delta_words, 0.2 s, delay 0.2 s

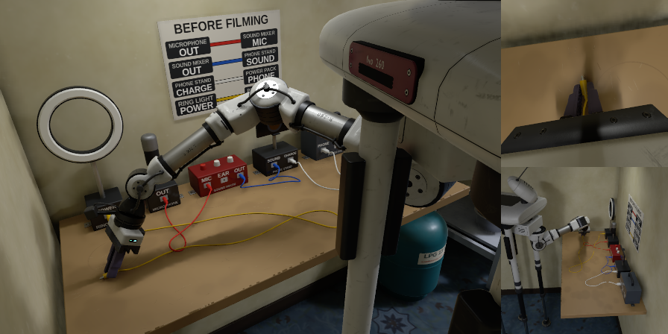R -374 567 647, -41 85 -32, -59 2 81, 11. Base. Camera 583, -3 44 90, 100 7 0

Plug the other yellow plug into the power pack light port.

R right 12 up 60 away 9 ccw 6 close 11 B500500500
